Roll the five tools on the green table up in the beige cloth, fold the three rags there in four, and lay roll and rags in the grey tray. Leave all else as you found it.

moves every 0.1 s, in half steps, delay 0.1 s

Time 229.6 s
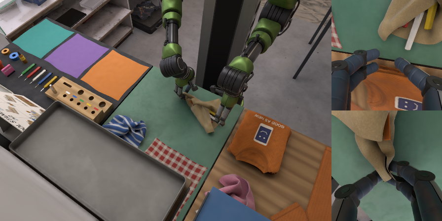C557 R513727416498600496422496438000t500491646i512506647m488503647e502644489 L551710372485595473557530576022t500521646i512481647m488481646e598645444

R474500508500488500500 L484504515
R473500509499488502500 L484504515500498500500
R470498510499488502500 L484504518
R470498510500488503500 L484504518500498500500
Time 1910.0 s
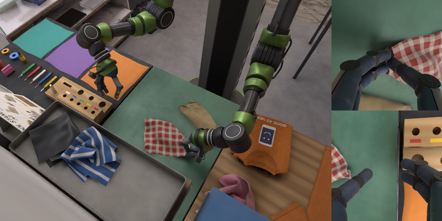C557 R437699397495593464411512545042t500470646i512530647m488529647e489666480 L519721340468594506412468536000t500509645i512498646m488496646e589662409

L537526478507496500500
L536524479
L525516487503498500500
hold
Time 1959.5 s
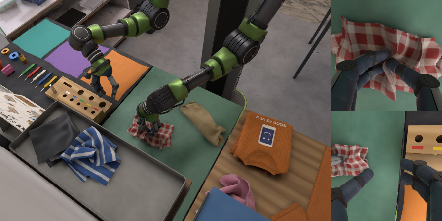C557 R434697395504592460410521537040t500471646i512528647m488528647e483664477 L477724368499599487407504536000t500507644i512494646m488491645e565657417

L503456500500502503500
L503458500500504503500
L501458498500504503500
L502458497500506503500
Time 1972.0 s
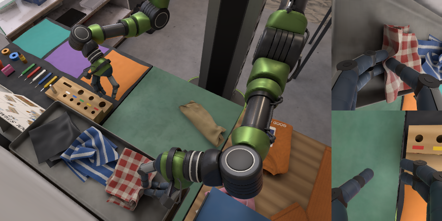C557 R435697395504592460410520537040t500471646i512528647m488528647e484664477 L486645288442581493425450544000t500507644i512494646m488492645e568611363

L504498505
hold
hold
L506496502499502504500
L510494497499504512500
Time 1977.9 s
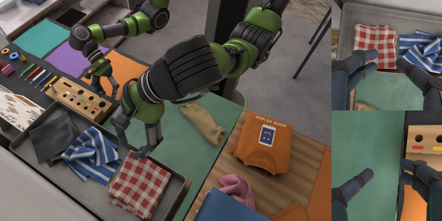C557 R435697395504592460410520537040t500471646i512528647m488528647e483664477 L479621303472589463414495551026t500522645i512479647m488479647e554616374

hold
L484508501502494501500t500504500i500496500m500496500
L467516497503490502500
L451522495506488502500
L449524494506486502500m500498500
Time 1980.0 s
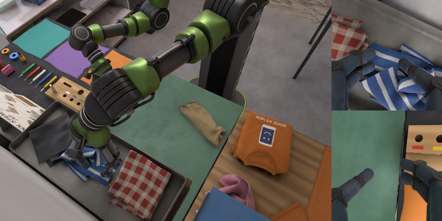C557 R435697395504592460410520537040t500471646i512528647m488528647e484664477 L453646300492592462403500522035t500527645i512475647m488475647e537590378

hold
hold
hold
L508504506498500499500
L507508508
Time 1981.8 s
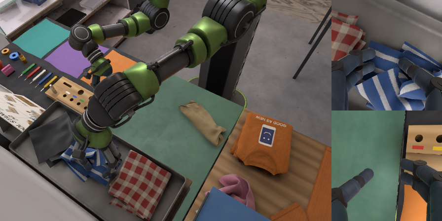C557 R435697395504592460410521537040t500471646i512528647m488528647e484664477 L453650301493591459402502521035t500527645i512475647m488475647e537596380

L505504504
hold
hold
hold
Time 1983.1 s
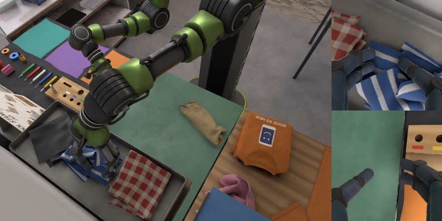C557 R435697395504592460410520537040t500471646i512528647m488528647e483664477 L452650301497589455402507519033t500526645i512476647m488474647e535593381

Lm500505500
Lt500496500i500505500m500505500
Lt500495500i500506500m500505500
Lt500494500i500506500m500505500
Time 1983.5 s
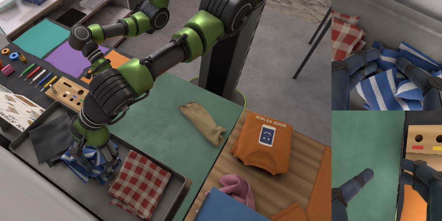C557 R435697395504592460410521537040t500471646i512528647m488528647e483664477 L452650301497589455402507519024t500522646i512481647m488479647e535593381

Lt500495500i500505500m500505500
Lt500495500i500506500m500506500
Lt500495500i500506500m500506500
Lt500495500i500506500m500506500
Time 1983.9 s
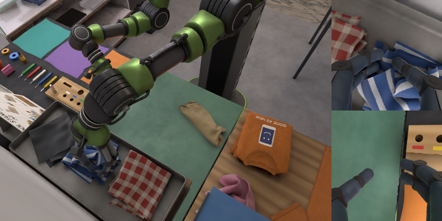C557 R435697395504592460410520537040t500471646i512528647m488528647e483664477 L453650301498589455402507519012t500515646i512489647m488482647e535592381

Lt500495500i500506500m500506500
Lt500495500i500506500m500507500
Lt500495500i500506500
Lt500494500i500506500m500507499
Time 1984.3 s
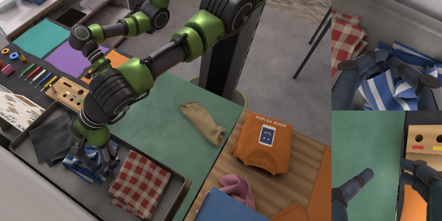C557 R435697395504592460410520537040t500471646i512528647m488528647e483664477 L453650301498589455402507519002t500509646i512495647m488485648e535592381

Lt500494500m500508499
Lt500494500m500508499
Li500503499m500507499
Lm500507499
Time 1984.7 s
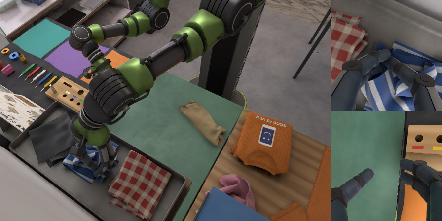C557 R435697395504592460410520537040t500471646i512528647m488528647e483664477 L453650301498589455402507519000t500505647i512497648m488489648e535592381

Lm500508499
hold
Lm500508499
Lm500509498
Lt500496498i500504498m500504498
Lt500490495i500508496m500508496
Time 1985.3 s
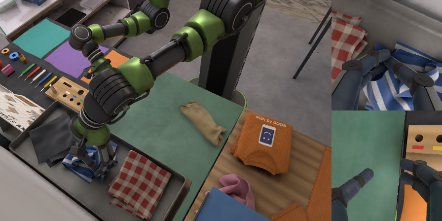C557 R435697395504592460410520537040t500471646i512528647m488528647e483664477 L453649301498589455402507519000t500505647i512497648m488492648e535592381

Lt500485492i500512494m500512494
Lt500482490i500515492m500516493
Li500514493
Lm500515494
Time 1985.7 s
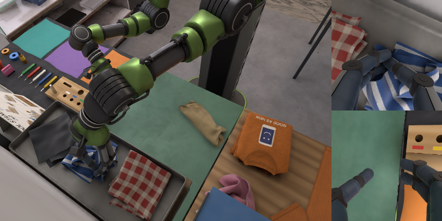C557 R435697395504592460410520537040t500471646i512528647m488528647e483664477 L453650301498589455402507519000t500503646i512498647m488492647e535592381

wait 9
L506506505
hold
hold
hold
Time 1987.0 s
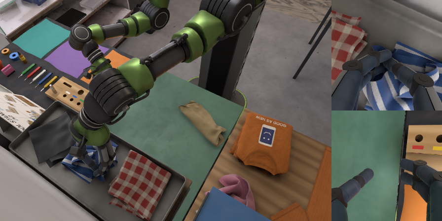C557 R435697395504592460410520537040t500471646i512528647m488528647e483664477 L453650301498589455402507519000t500503646i512499647m488492647e535593381

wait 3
L505498506
L504490508
L504482508
L504474508t500485493i500511495m500513495
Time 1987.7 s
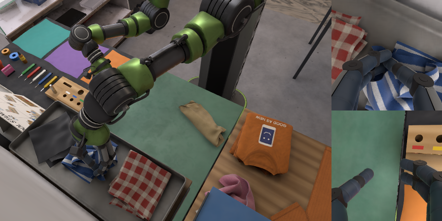C557 R434697395504592460410521538040t500471646i512528647m488528647e483664477 L452649301498589455402507519000t500503646i512499647m488493647e536595381

L504472508t500490495i500508496m500509496
L506472509t500491496i500507497m500508497
L504472508502502501500
L504474508503504502500
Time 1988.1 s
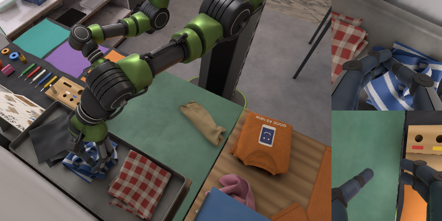C557 R435697395504592460410521537040t500471646i512528647m488528647e484664477 L452645302498589455402507519000t500503646i512498647m488492647e536597382

L502472507504506505500
L504474508505508506500
L504472508504508508500
L504474508505508506500
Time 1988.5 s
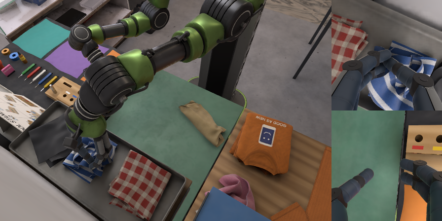C557 R434697395504592460410521537040t500471646i512528647m488528647e484664477 L452641303494590458403504523000t500503646i512498647m488492647e537598381

L503474510505508506500
L503474510504508505500
L502480507
L505488504500504503500
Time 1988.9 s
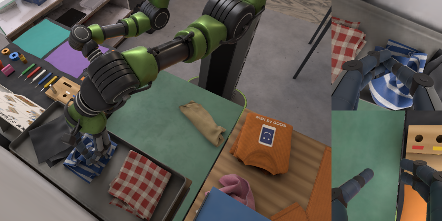C557 R435697395504592460410521537040t500471646i512528647m488528647e484664477 L451636304488591460404500528000t500503646i512498647m488492647e538599380

hold
hold
hold
hold
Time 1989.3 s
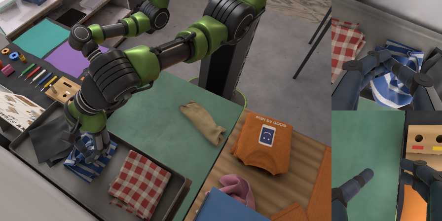C557 R435697395504592460410521537040t500471646i512528647m488528647e484664477 L451636304487591460404499529000t500503646i512498647m488492647e538599380

hold
L505498504
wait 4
L505480506502502501500
L504460508502504501500
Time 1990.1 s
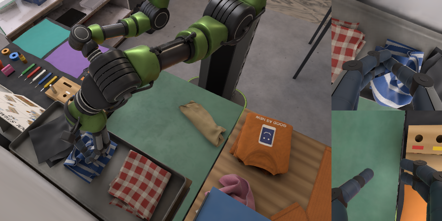C557 R435697395504592460410521537040t500471646i512528647m488528647e484664477 L451635304487591461404499529000t500503646i512498647m488492647e538599380

L503444510500506503500
L503440510500508503500
L504442511503508502500
L504440511503508502500
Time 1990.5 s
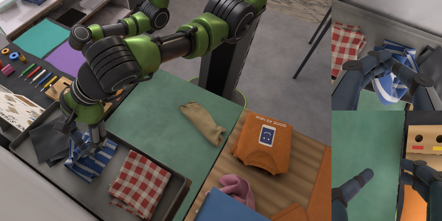C557 R435697395504592460410521537040t500471646i512528647m488528647e484664477 L451627305484591461405498532000t500503646i512498647m488492647e538598380

L504440511503506502500
L506438512500506503500
L506436512502506501500
L506434512500506500500
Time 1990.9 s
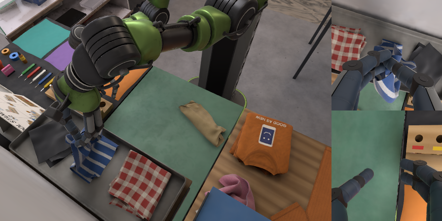C557 R435697395504592460410521537040t500471646i512528647m488528647e484664477 L451616307481591463407496537000t500503646i512498647m488492647e537593379

L506428512
L508428513500504497500
L509424514498504499500
L511428516498506499500
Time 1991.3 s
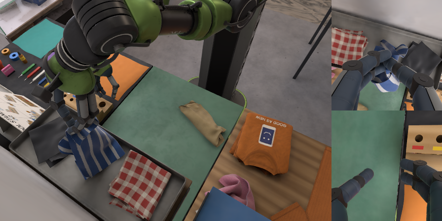C557 R435697395504592460410521537040t500471646i512528647m488528647e484664477 L451603309481591464408497539000t500503646i512498647m488492648e536586378

L510432517
L510434517501504498500
L511442518500504497500
L513448520500504497500
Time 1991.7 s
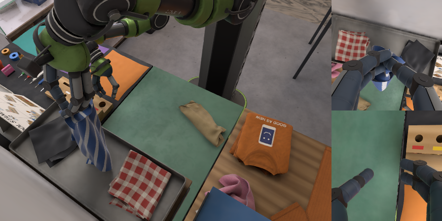C557 R435697395504592460410521537040t500471646i512528647m488528647e484664477 L452592312481591464409498542000t500503646i512498647m488492648e536580378

L515458526498504499500
L517462530
L521468539500504500500
L525470544
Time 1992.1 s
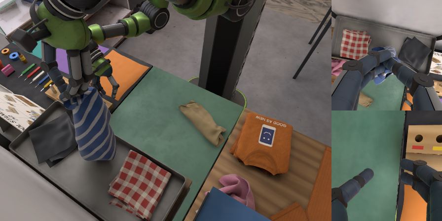C557 R435697395504592460410521537040t500471646i512528647m488528647e484664477 L454585317481591464410498543000t500503646i512498647m488492648e535581379

L527474548
L529476552500502497500t500489495i500509496m500510496
L527482553t500488494i500510495
L526488555500502497500t500486493i500511495m500512495
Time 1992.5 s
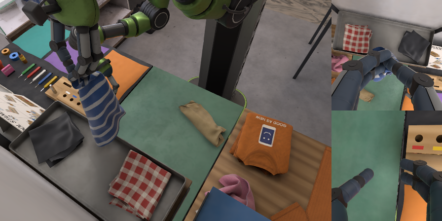C557 R435697395504592460410521537040t500471646i512528647m488528647e484664477 L459581325481591463411499545000t500503646i512498647m488492647e534587381

L525498554501502498500t500485492i500512494m500513494
L526504552501502498500t500484492i500513494m500514494
L526514552501502498500t500485492i500512494m500513494
L525522554t500487493i500510495m500512495
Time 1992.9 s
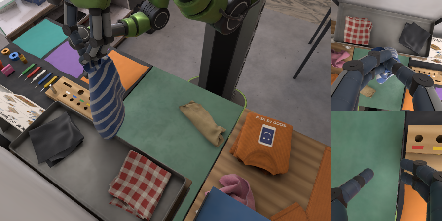C557 R435697395504592460410521537040t500471646i512528647m488528647e484664477 L462582334481591464411500546000t500503646i512499647m488493647e533595384

L523530555500502500500t500485492i500511494m500513494
L522536554500504500500t500487493i500510495m500512495
L520540553t500488495i500509496m500511496
L519542552500502497500t500491496i500507497m500508497
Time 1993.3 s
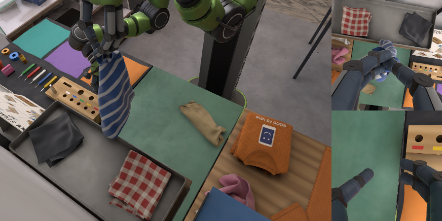C557 R435697395504592460410521537040t500471646i512528647m488528647e483664477 L466588343480591464412500548000t500503646i512499647m488492647e534605388

L517544548500502497500
L516544545
L513544542
L510544540501500498500
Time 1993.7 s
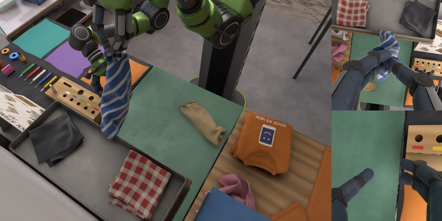C557 R435697395504592460410521537040t500471646i512528647m488528647e483664477 L468596351481591464412501548000t500503646i512498648m488492648e535615393

L508546536
L506548535503500500500
L506550535503500500500
L505554536
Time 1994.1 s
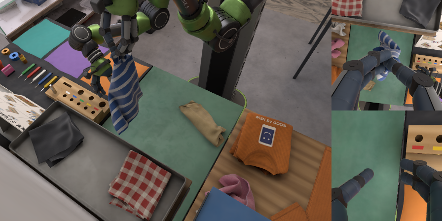C557 R435697395504592460410521537040t500471646i512528647m488528647e483664477 L468604357481592465412501548000t500503646i512498648m488492648e536623397

L503554535501500498500
L500556533501500498500
L500560530
L498562529503500500500
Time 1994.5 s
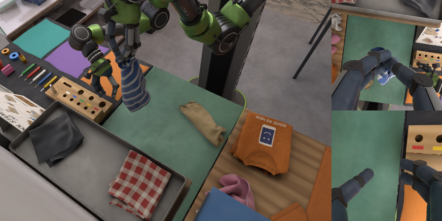C557 R435697395504592460410521537040t500471646i512528647m488528647e483664477 L468614363482592465412501548000t500503646i512498648m488492648e539630402

L497564528503500500500
L496562525
L497544518
hold
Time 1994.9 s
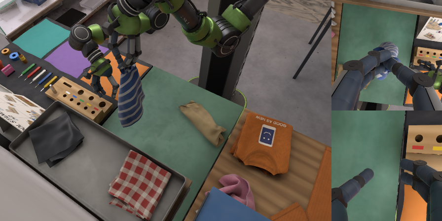C557 R435697395504592460410521537040t500471646i512528647m488528647e483664477 L467625367483593466412501548000t500503646i512498648m488492648e542637407

hold
hold
hold
hold
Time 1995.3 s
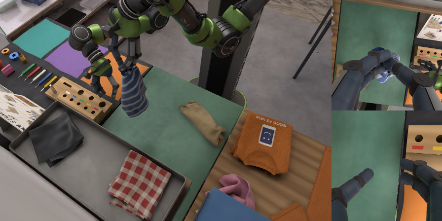C557 R435697395504592460410521537040t500471646i512528647m488528647e483664477 L467626367483593466412501548000t500503646i512498648m488492648e543637407

L503498500
hold
hold
hold
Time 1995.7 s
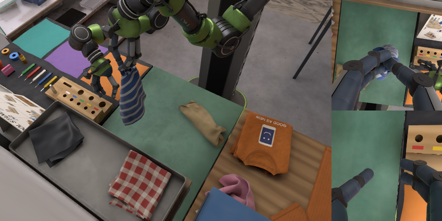C557 R435697395504592460410521537040t500471646i512528647m488528647e483664477 L467626367483593466412501548000t500503646i512498648m488492648e543637407

hold
hold
hold
hold
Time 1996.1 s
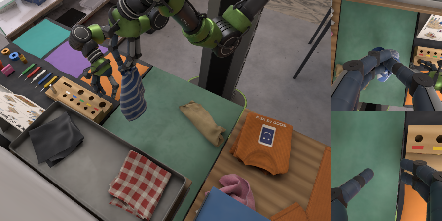C557 R435697395504592460410521537040t500471646i512528647m488528647e483664477 L467626367483593466412501548000t500503646i512498648m488492648e543637407

hold
hold
hold
hold
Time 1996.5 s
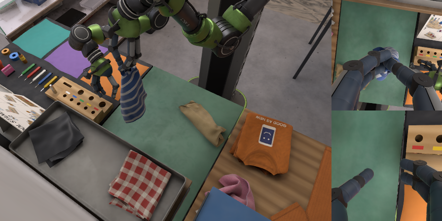C557 R435697395504592460410521537040t500471646i512528647m488528647e483664477 L467626367483593466412501548000t500503646i512498648m488492648e543637407

hold
hold
hold
L497512508
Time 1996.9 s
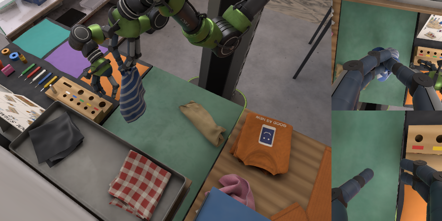C557 R435697395504592460410521537040t500471646i512528647m488528647e483664477 L467626367483593466412501548000t500503646i512498648m488492648e543637407

L491526516
L486540522
L485544524
L486548522
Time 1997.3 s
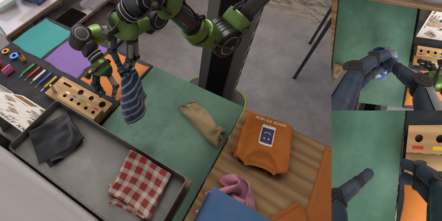C557 R435697395504592460410521537040t500471646i512528647m488528647e483664477 L464631370483593467412501548000t500503646i512498648m488492648e544640410

L488550519
L491552518
L492556517
L494562518502502501500
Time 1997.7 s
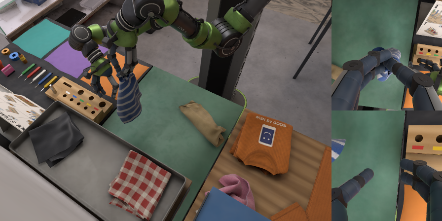C557 R435697395504592460410521537040t500471646i512528647m488528647e483664477 L462641373483593466412501548000t500503646i512498648m488492648e546644414

L495566516506502502500
L496568515508502503500
L500568510508502503500
L506566505508502503500
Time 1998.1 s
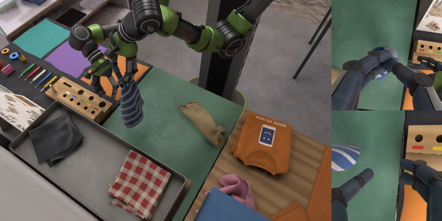C557 R435697395504592460410521537040t500471646i512528647m488528647e483664477 L460653376481594470413498549000t500503646i512498648m488492648e551648416

L514562498508500503500
L524556491508500503500
L534552485508500506500
L543550480508500506500
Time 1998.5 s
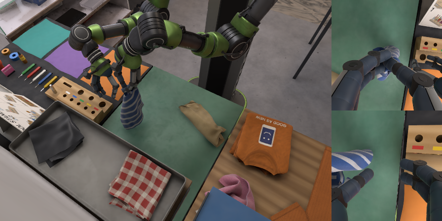C557 R435697395504592460410521537040t500471646i512528647m488528647e483664477 L463663375480595474413495549000t500503646i512498648m488492648e557653417

L549548475508500506500
L553546473508500503500
L555546471508500503500
L555544471508500503500
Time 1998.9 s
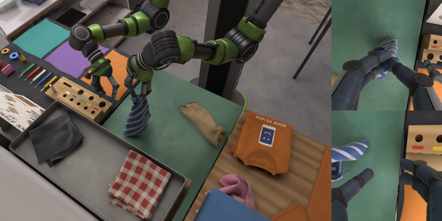C557 R435697395504592460410521537040t500471646i512528647m488528647e483664477 L472672370477595479413490549000t500503646i512498648m488492648e565657417

L553544473508500503500
L549546475508500503500
L547546475508498503500
L545546477508498503500
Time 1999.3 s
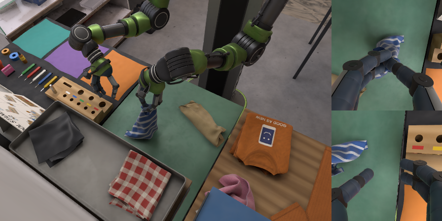C557 R435697395504592460410521537040t500471646i512528647m488528647e483664477 L480680365475595483414486548000t500503646i512498648m488492648e572660417

L541542479
L531530486503500502500
hold
hold
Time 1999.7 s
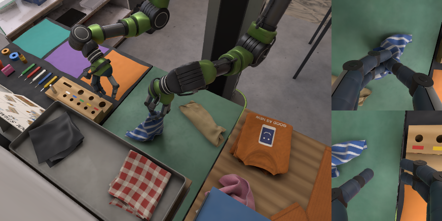C557 R435697395504592460410520537040t500471646i512528647m488528647e483664477 L485686362474595486414483547000t500503646i512498648m488492648e576662418

hold
hold
hold
hold
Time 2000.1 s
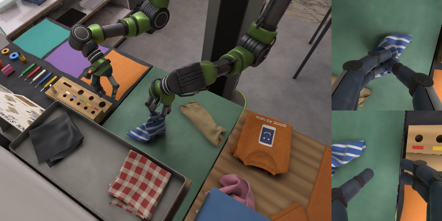C557 R435697395504592460410521537040t500471646i512528647m488528647e483664477 L485686363474595486414483547000t500503646i512498648m488492648e576662418

L502498501
hold
hold
hold
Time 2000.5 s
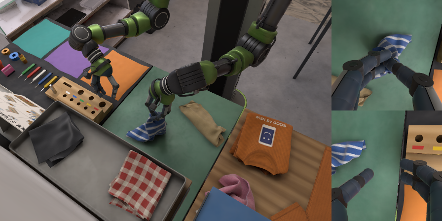C557 R435697395504592460410520537040t500471646i512528647m488528647e483664477 L485686363474595486414483547000t500503646i512498648m488492648e576662418

L516514492503500502500
L530530483505498504500
L543542477508498503500
L545544477508498503500
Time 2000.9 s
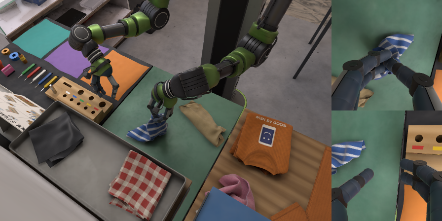C557 R435697395504592460410521537040t500471646i512528647m488528647e483664477 L489690360473595488413481546000t500503646i512498648m488492648e579663418

L545544477
L545544477506498502500
L544540475505498504500
L543542477506498505500
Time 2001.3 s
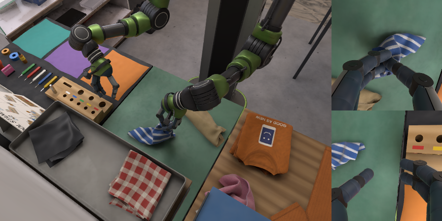C557 R435697395504592460410520537040t500471646i512528647m488528647e483664477 L496698356471595491413478545000t500503646i512498648m488492648e583664418

L543542477506498505500
L543540477508498503500
L544538475506498502500
L543538477506498502500
